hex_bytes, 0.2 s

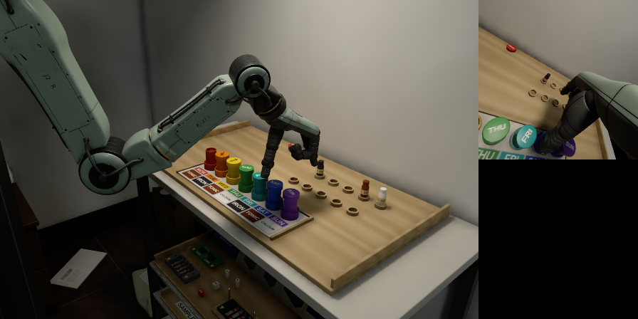R 123 420 860, 0 100 0, 90 0 43, 81, tips 19 -12 148, 20 124 149, 8 52 93, -13 49 80. Base. Camera 528, 0 43 91, 100 0 0

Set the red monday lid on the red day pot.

8058048008008008004C880182B8068017F18017FB8017E1800800800800800800
